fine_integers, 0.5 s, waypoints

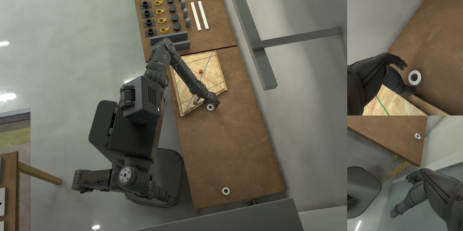R 129 -196 93, -32 0 -95, 95 0 -32, 81, tips 13 -10 103, 18 89 104, 3 90 105, -11 90 102, -24 88 86. L 346 383 42, 1 1 -100, -100 0 -1, 56, tips 13 -5 104, 20 -74 105, 5 -74 105, -8 -33 55, -18 -33 50. Base. Camera 276 -358 1645, -8 37 -93, 99 16 -3
12949,-19646,9251,-20471,-20426,3408,8060,1257,-1038,10329,1773,8904,10426,332,8967,10527,-1053,8996,10216,-2366,8788,8574,34634,38328,4193,-22155,22130,-18,5637,1303,-505,10435,1963,-7403,10530,494,-7402,10513,-809,-3350,5517,-1789,-3293,5030,0,0,0

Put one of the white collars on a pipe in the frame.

12939,-19640,9242,-20476,-20431,3386,8060,1252,-1034,10329,1776,8898,10428,330,8961,10529,-1056,8989,10218,-2367,8783,8577,34989,37876,2921,-22139,22197,-26,5633,1317,-533,10397,1918,-7465,10527,493,-7440,10508,-813,-3375,5535,-1772,-3283,4958,4,2,-2
